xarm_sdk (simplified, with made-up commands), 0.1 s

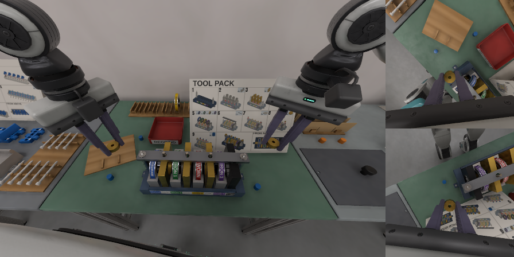R 406 -170 194, 0 1 -100, 39 92 1, 29. L 321 267 190, 1 -1 -100, 92 -39 1, 29. Base. Head 10 46. Camera 149 14 478, 69 12 -72, 17 -99 0
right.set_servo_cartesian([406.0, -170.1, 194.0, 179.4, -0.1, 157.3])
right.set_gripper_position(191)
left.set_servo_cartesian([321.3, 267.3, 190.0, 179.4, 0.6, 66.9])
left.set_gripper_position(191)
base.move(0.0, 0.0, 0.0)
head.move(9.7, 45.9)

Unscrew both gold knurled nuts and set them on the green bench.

right.set_servo_cartesian([415.7, -196.8, 155.0, 179.8, 0.2, 154.8])
right.set_gripper_position(0)
left.set_servo_cartesian([316.6, 289.7, 149.0, 180.1, 0.4, 64.4])
left.set_gripper_position(0)
